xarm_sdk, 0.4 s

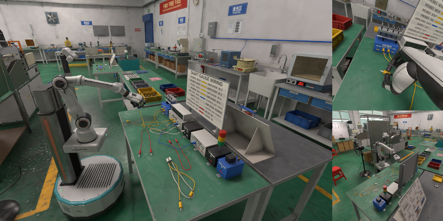R 516 194 914, 11 30 -95, 99 -4 10, 0, tips 25 52 154, 27 79 156, 9 63 89, -14 61 80, -31 60 72. Base. Camera 713 -1269 1554, 3 91 -42, 100 -4 0
arm.set_servo_cartesian([515.9, 194.4, 913.8, 174.0, -17.5, 89.7])
arm.set_gripper_position(0)
arm.move_thumb(24.8, 51.7, 154.0)
arm.move_index(26.6, 79.1, 156.3)
arm.move_middle(9.4, 63.4, 89.3)
arm.move_ring(-14.2, 61.1, 79.8)
arm.move_little(-31.3, 59.6, 72.4)
base.move(0.0, 0.0, 0.0)

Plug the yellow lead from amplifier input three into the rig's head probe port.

arm.set_servo_cartesian([545.0, 210.9, 940.0, 170.8, -17.2, 76.9])
arm.move_thumb(26.7, 63.9, 148.8)
arm.move_index(28.4, 67.0, 150.3)
arm.move_middle(9.4, 63.0, 89.3)
arm.move_ring(-14.3, 61.5, 79.6)
arm.move_little(-30.4, 58.9, 72.5)
